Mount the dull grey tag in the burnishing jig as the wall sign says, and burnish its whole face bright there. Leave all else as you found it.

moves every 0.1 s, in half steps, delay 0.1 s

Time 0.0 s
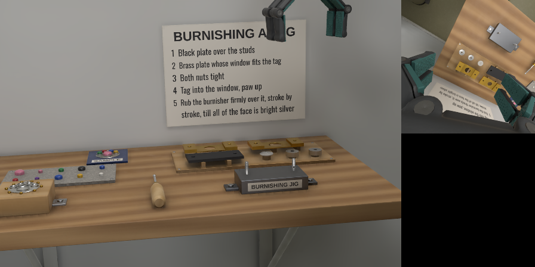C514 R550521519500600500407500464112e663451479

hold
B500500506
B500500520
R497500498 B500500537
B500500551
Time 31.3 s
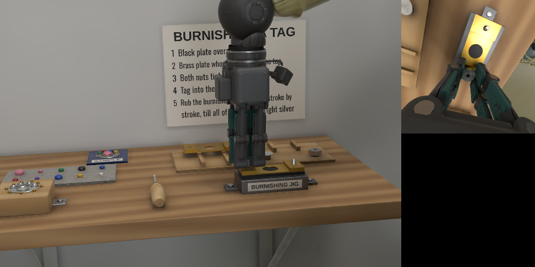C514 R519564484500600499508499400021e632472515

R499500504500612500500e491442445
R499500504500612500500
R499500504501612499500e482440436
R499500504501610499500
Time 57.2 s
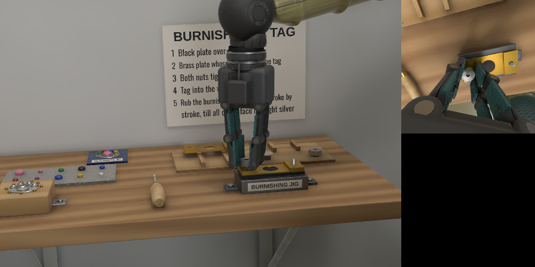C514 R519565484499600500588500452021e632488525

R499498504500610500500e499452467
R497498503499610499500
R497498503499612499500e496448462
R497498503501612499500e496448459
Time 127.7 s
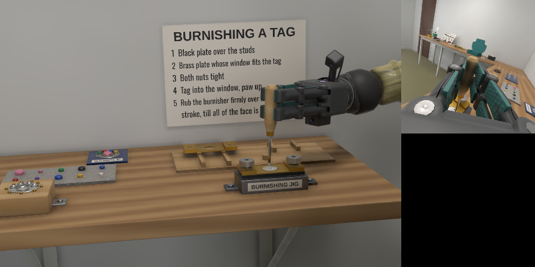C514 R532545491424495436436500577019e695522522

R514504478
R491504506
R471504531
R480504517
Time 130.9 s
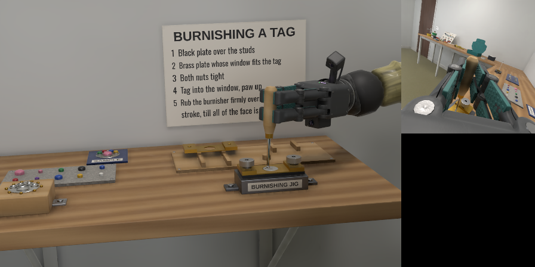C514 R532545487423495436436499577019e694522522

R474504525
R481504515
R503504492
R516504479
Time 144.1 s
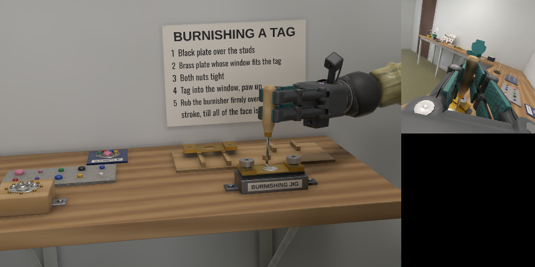C514 R532545490423493436436499577019e694523522

R490506504
R467506532
R477506520
R506506489
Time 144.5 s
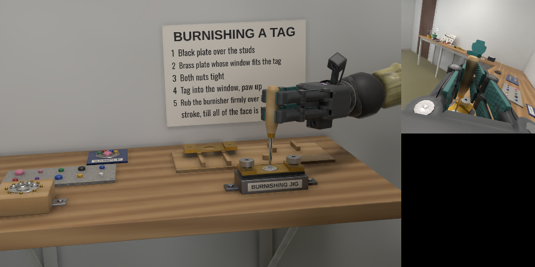C514 R531545490424493436436500577019e693522523

R524506471
R519506473
R490506504
R469506531
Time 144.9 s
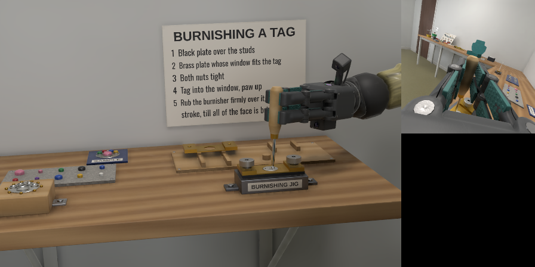C514 R534545486423493437436499577019e696523521

R479506518
R506506489
R521506473e524516490
R517506478
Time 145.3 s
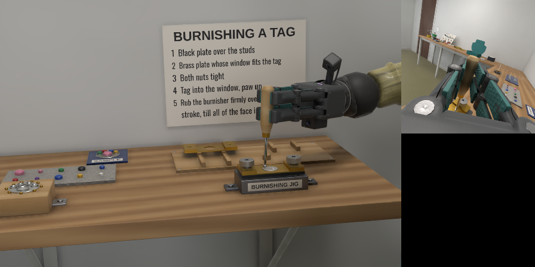C514 R531545489423493436436499577019e693522523

R491506503
R471506528
R480506517
R504506490
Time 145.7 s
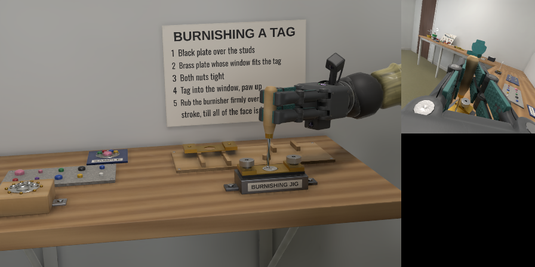C514 R530545489424493436436500577019e692522523

R519506476
R516506479
R494506500
R476506524
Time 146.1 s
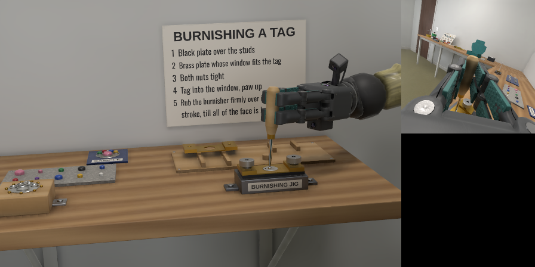C514 R533545486423493437436499577019e695523522

R481506515
R501506493
R514506480
R511506483
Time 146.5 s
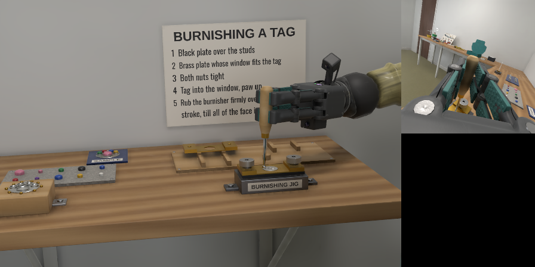C514 R530545488423493436436499577019e692522523

R496506501
R483506517
R486506511
R500506497
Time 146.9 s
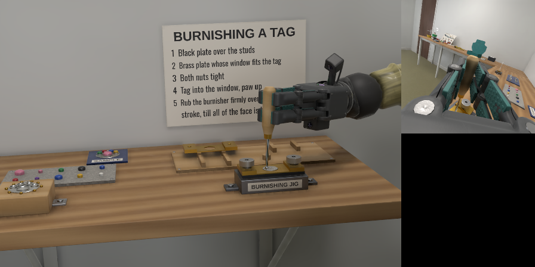C514 R530545488424493436436500577019e692522523

R504506493
hold
hold
R496506504
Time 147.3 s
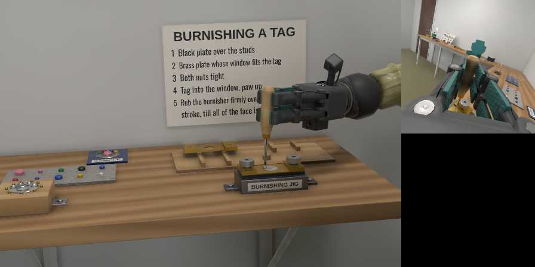C514 R530545487423493436436499577019e692522523

R493506507
R503506494
R511506483
R504506493500500500500
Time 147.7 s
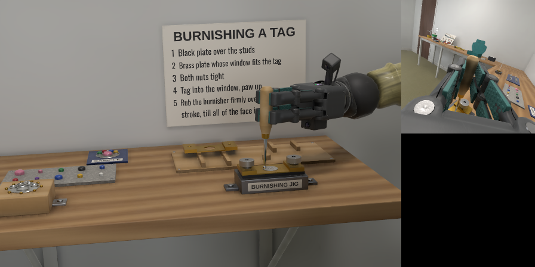C514 R530546487423493436436500577019e692522523

R490506513
R494506506
R509506489
R503506497499500499500
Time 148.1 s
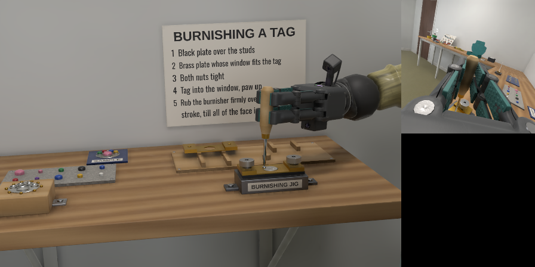C514 R530546487424492436436499577019e692522523

R489504514
R494504503
R510504485
R504504496
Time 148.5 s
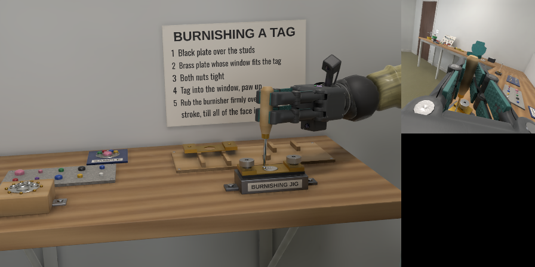C514 R530546487424492436436500576019e692522523

R487504515e487502507
R494504506
R513504485
R504504496
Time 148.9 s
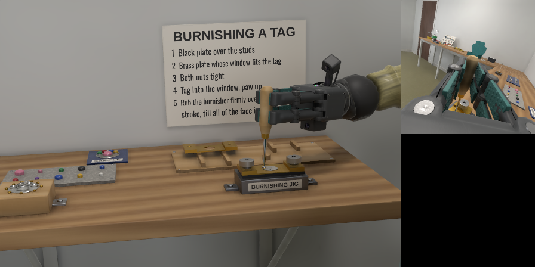C514 R530546488424492436436500576019e692523524

R486504514
R494504503
R514504483
R506504497
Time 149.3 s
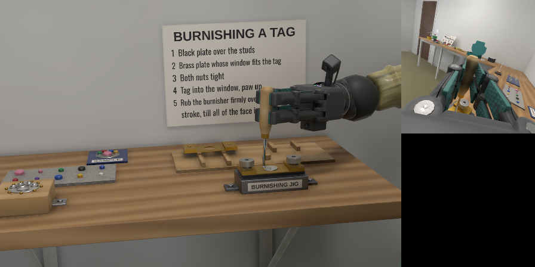C514 R530546488424492436436500576019e692523524

R484504521
R487504513
R506504492
R517504480
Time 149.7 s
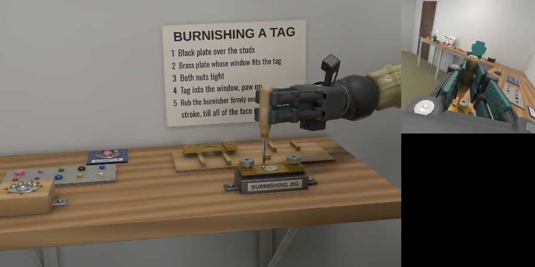C514 R530546489424492436435500576019e692523524

R514506483
R496504507
R477504528
R486504517
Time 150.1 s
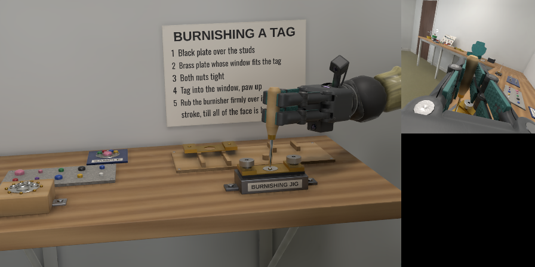C514 R532546487424492436436500577019e694524523

R509504492
R523504475
R519504479
R494504508
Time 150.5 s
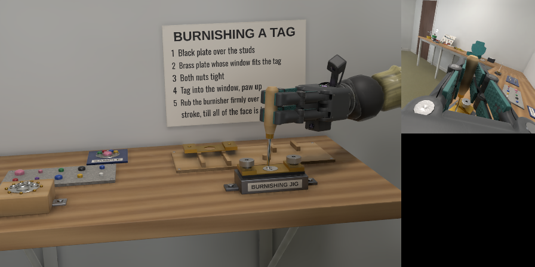C514 R533546487423492436436499577019e694524522

R474504534
R484504521
R507504490
R524504473
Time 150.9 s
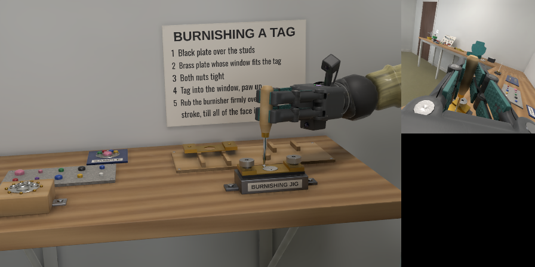C514 R530546490424492436435500576019e692522524

R520506478
R494504508
R473504535
R483504522
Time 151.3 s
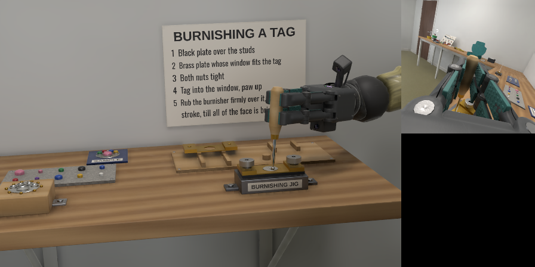C514 R533546487423492436436500577019e695524522

R510504490
R526506472
R521506476
R494506508e494502503
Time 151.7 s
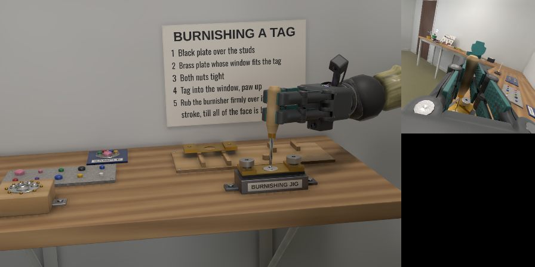C514 R534546488423492436436499577019e695524522

R471504537
R483504522
R507504490
R526506472
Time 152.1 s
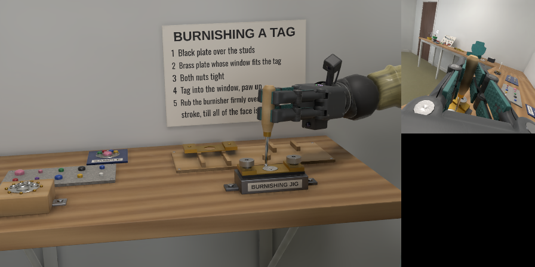C514 R531546491424491436435500576019e693523523

R521506476
R496506507
R473504535
R483504522
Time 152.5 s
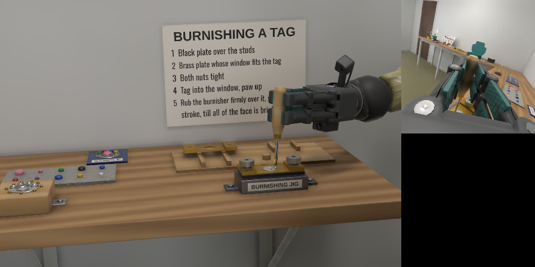C514 R534546488423491436436499577019e696525522

R507506493
R523506475
R520506478
R497506506
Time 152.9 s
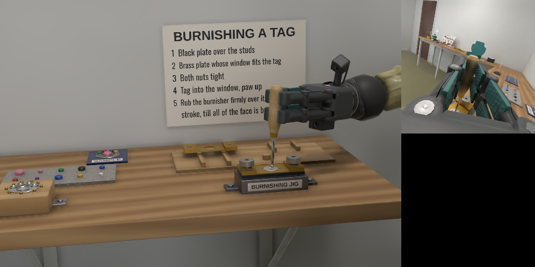C514 R534546489423492436436499577019e696524521

R476504529
R483504520
R506506494
R521506479
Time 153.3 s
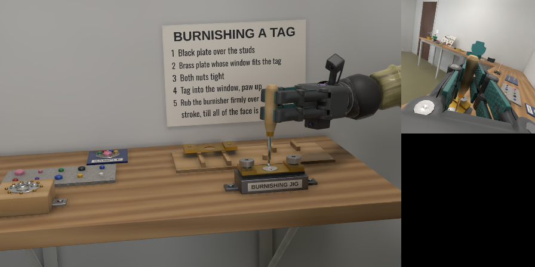C514 R532546491424492436435500576019e694523522

R517506480
R497506503
R481504524
R486504517
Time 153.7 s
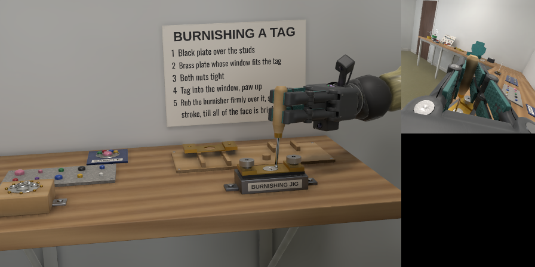C514 R535546489423491436436500577019e697524521

R503506497
R514506483
R513506485
R503504497
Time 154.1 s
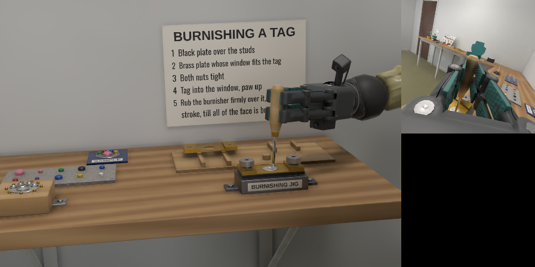C514 R535546490423491436436499577019e697524521

R494504506
R493504507
hold
hold
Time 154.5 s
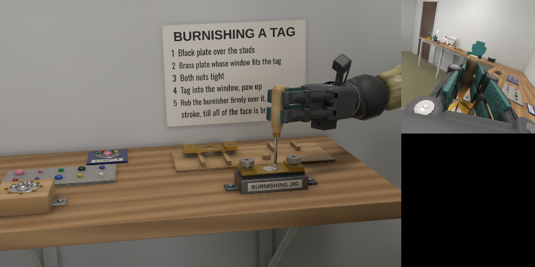C514 R535546490424492436435501576019e696524521

R494504508
R491504511
R501504499
R511504486
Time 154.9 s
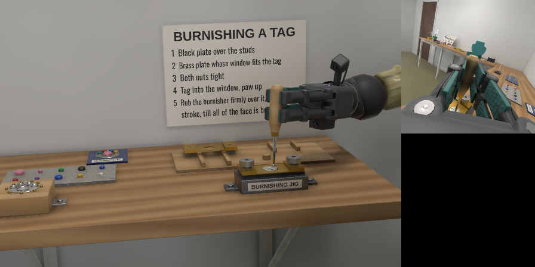C514 R534546491424492436436501576019e695523522

R504504496503500497500e507506499
R490504513e491500506
R496504504e496498501
R507506487
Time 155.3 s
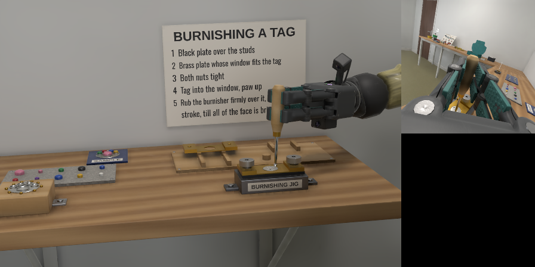C514 R535546491424493436436500576019e696524521

R501504496
R487504513
R494504503
R510504485
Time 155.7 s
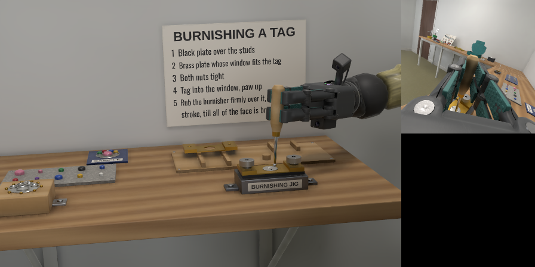C514 R534546491424492436436500577019e696524522

R504504496
R487504515
R494504503
R511504483
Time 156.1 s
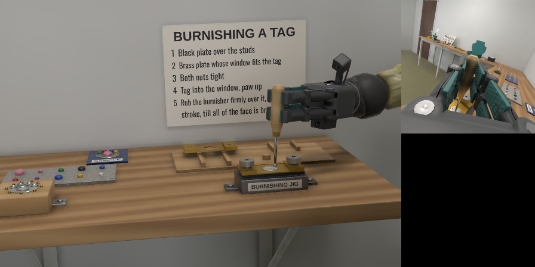C514 R534546491424492436435500576019e696524522

R503504494
R484504515
R493504501
R513504482
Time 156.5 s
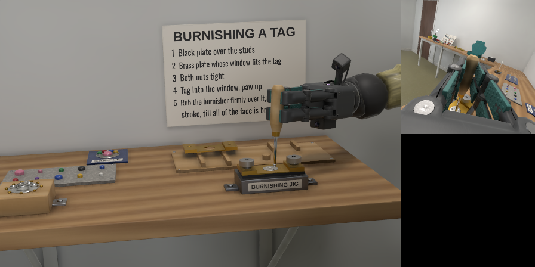C514 R534546491424493436435500576019e695523522

R504504493
R481504518
R484504513
R504504493
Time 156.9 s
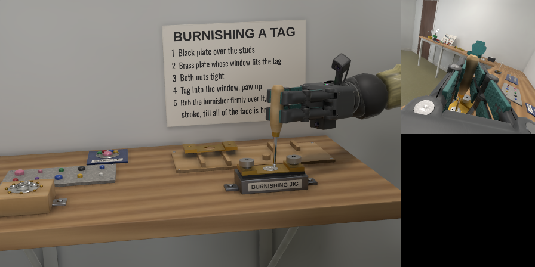C514 R534546491424493436435500576019e695523522

R517506478
R513506482
R491504506
R474504525
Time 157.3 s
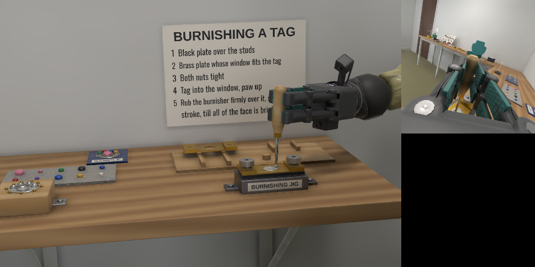C514 R536546488423492436436499577019e698524521

R483506514
R506506489
R520506472
R516506476
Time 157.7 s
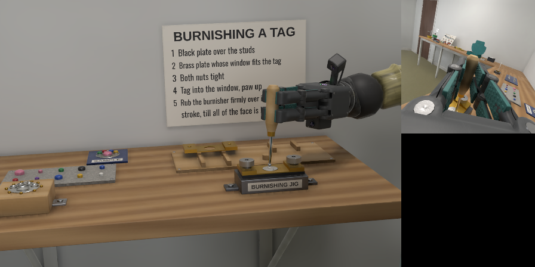C514 R534546490424492436436499577019e695523522

R491506506
R470504529
R480506517
R506506489
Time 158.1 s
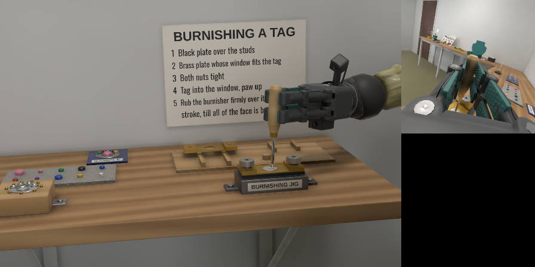C514 R533546491424492436435500576019e694522522

R521506471
R517506475
R491506506
R469506531e464492518
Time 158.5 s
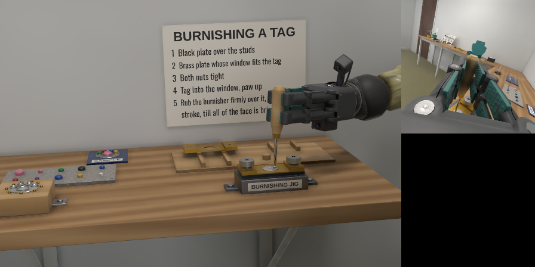C514 R535546487423492436436499577019e697524521

R479506518e480496511
R506506489
R521506471
R519506473
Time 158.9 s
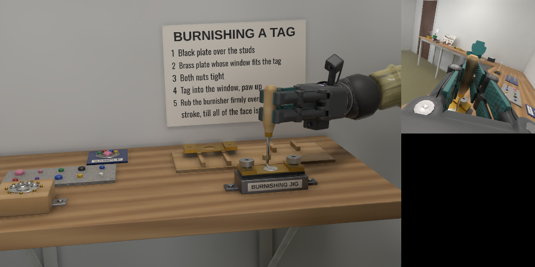C514 R532546490424492436436499577019e694523523

R491506506
R467506532
R477506520
R506506489
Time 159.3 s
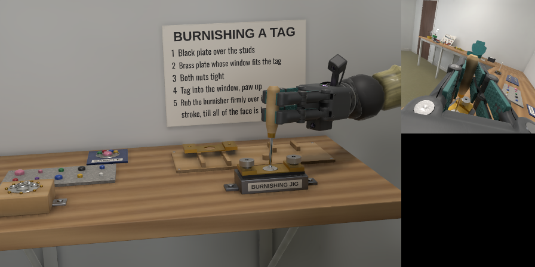C514 R531546490424492435435500576019e693523523

R523506472
R519506473
R491506503
R469506531
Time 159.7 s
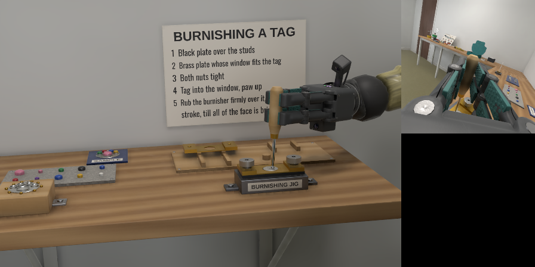C514 R534546486423492436436499577019e696524522

R479506518
R504506490
R520506472
R517506475
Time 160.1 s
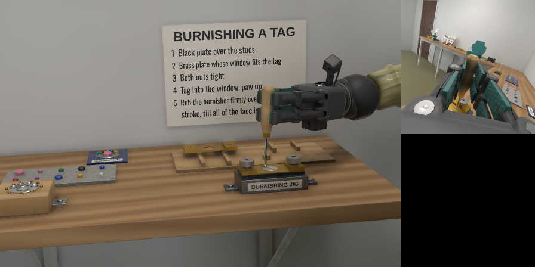C514 R531546489424492436436499577019e693522523

R493506501
R471506528
R480506520
R503506492
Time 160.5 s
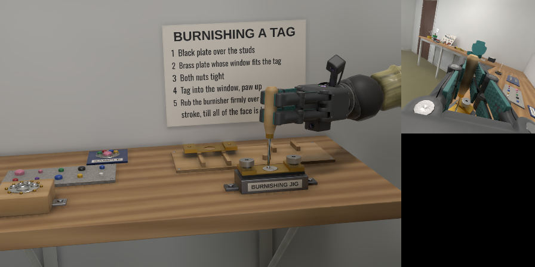C514 R531546489424492436435500576019e692522523

R519506476
R516506479
R494506503
R477506522
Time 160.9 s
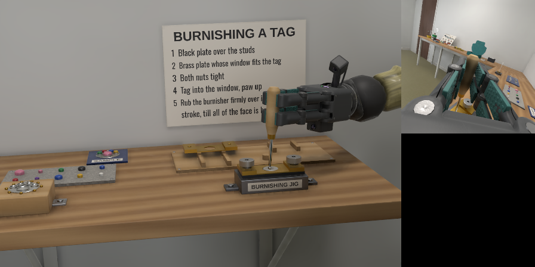C514 R533546486423492436436499577019e695523522

R481506515
R501506493
R513506482e518514493
R511506483
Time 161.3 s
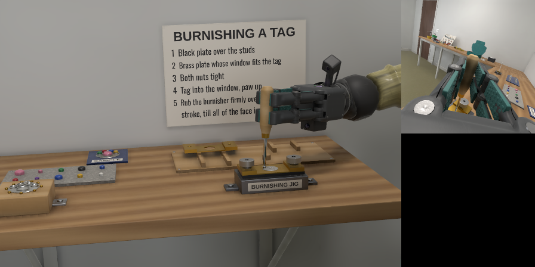C514 R531546488424492436436499577019e692522523

R497506500
R483506517
R486506511
R500506497
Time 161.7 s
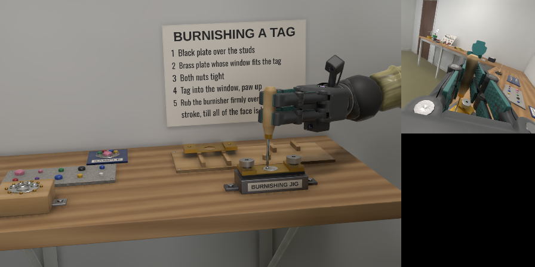C514 R530546488424492436435500576019e692523524

R506506492
hold
hold
hold
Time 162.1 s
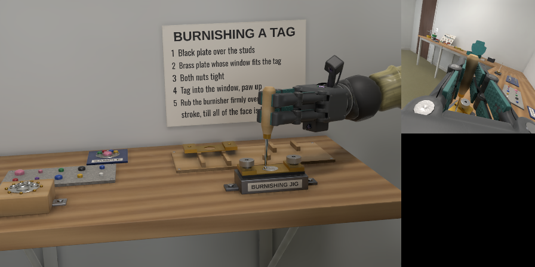C514 R531546487423492436436499577019e692523523

R496506504
R493506507
R500506497
R509506486
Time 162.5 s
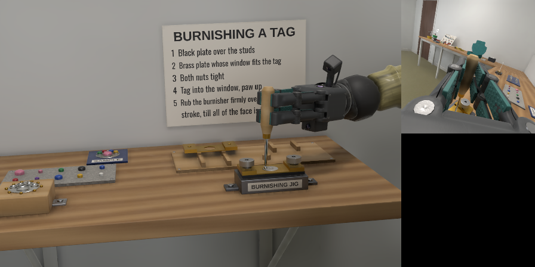C514 R530546488424492436435500576019e692522524

R503506494
R489506511
R494506506
R509506489
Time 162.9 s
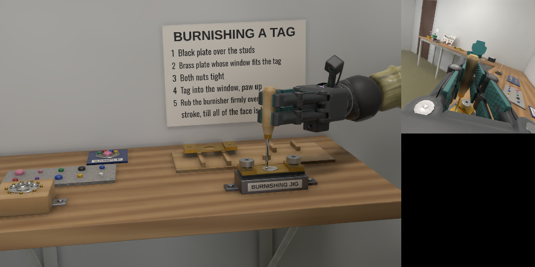C514 R530546487424492436436500577019e692523524

R504506496
R489506514
R496506504
R510506487
